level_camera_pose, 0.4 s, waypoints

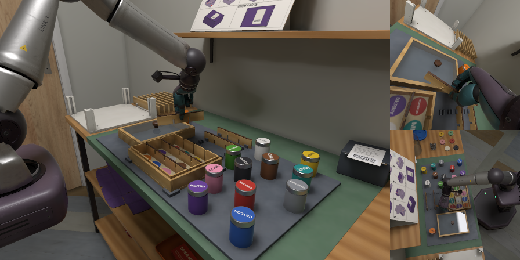R -52 273 832, 2 100 7, -31 -6 95, 1, tips 15 39 124, 22 55 125, 5 55 125, -10 40 66, -21 39 60. Base. Camera 394, 0 37 93, 100 1 0
R487568458502600507469494595001t500500500i500500500m500500500r500500500l500500500 B500500500

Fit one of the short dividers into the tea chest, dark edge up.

R475571432499600509436493576001t500508497i499494498m500496498
